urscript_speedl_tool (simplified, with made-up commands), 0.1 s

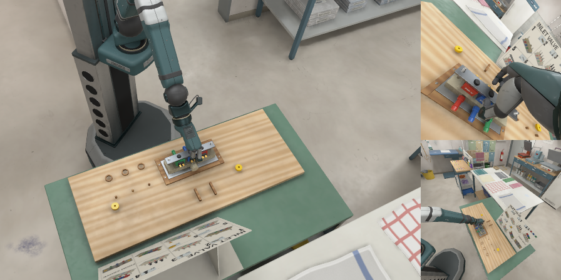R 35 1183 698, 1 100 0, 43 0 -90, 26, tips 16 18 107, 16 75 107, 6 44 73. Base. Camera 1264, 7 84 54, 100 -8 0

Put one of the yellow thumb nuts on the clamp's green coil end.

speedl(in_tool([-0.113, 0.025, -0.036, -0.01, 0.00, 0.18]), a=5)
rq_move(189)
set_thumb([-0.001, 0.012, 0.001])
set_index([0.000, 0.000, 0.000])
set_middle([0.000, 0.000, 0.000])
set_base([0.000, 0.000, 0.00])
